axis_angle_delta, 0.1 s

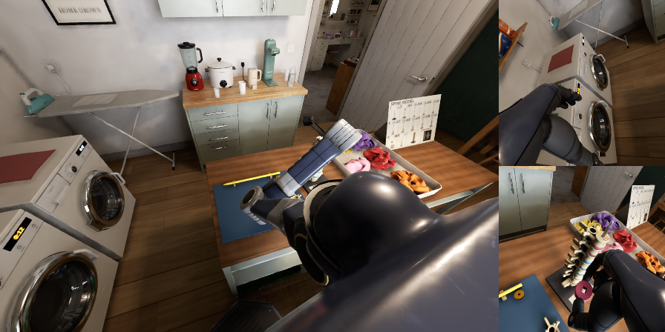R 302 -562 1097, 29 4 -96, 13 -99 -1, 17, tips 17 25 106, 17 69 108, 6 45 63, -10 43 56, -22 42 51. L 494 348 1273, 0 0 -100, -100 0 0, 96, tips 15 12 123, 21 -106 124, 4 -106 125, -13 -107 122, -28 -104 102. Base. Head -40 45. Camera 94 -52 1536, 54 -46 -70, -64 -76 0

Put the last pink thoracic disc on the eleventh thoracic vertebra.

right position: -0.3 -3.4 2.3; rotation: -0.05 0.04 -1.00 8.5; gripper: 0.2; thumb: 0.0 0.4 -0.1; index: 0.1 -0.5 -0.2; middle: 0.0 0.0 0.1; ring: 0.0 0.0 0.0; little: 0.0 0.0 0.0
left position: 0.0 0.0 0.0
base: 0.0 0.0 0.0
head: 0.1 0.0
